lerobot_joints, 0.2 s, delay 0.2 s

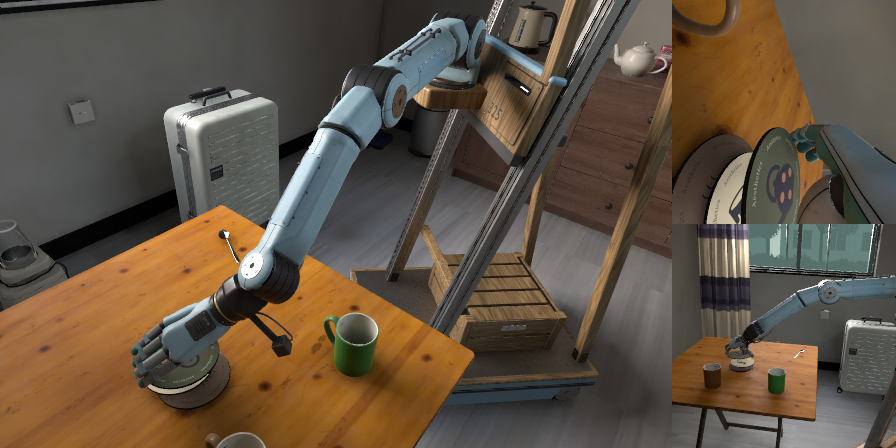R joints -52 89 3 38 106 -37 -125, 827 541 700, 39 -40 -83, 75 67 3, 96, tips 15 -24 116, 21 118 118, 4 114 120, -12 110 120, -28 108 100. Torso joints 647. Camera 649 1048 1338, -12 -81 -58, -99 11 6
{"j1.pos": -52.0, "j2.pos": 89.0, "j3.pos": 2.9, "j4.pos": 38.3, "j5.pos": 105.9, "j6.pos": -37.0, "j7.pos": -124.9, "grip.pos": 100, "thumb_x.pos": 15.2, "thumb_y.pos": -23.6, "thumb_z.pos": 115.7, "index_x.pos": 21.3, "index_y.pos": 118.0, "index_z.pos": 117.7, "middle_x.pos": 4.0, "middle_y.pos": 114.1, "middle_z.pos": 120.1, "ring_x.pos": -12.4, "ring_y.pos": 110.1, "ring_z.pos": 120.1, "little_x.pos": -27.8, "little_y.pos": 107.7, "little_z.pos": 99.6, "t1.pos": 646.5}

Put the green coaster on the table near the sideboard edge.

{"j1.pos": -58.0, "j2.pos": 77.8, "j3.pos": -9.8, "j4.pos": 65.9, "j5.pos": 88.1, "j6.pos": -25.1, "j7.pos": -95.6, "grip.pos": 100, "thumb_x.pos": 14.8, "thumb_y.pos": -22.7, "thumb_z.pos": 116.0, "index_x.pos": 20.8, "index_y.pos": 111.9, "index_z.pos": 119.7, "middle_x.pos": 4.0, "middle_y.pos": 114.6, "middle_z.pos": 119.8, "ring_x.pos": -12.5, "ring_y.pos": 110.4, "ring_z.pos": 119.9, "little_x.pos": -27.9, "little_y.pos": 107.7, "little_z.pos": 99.6, "t1.pos": 646.6}
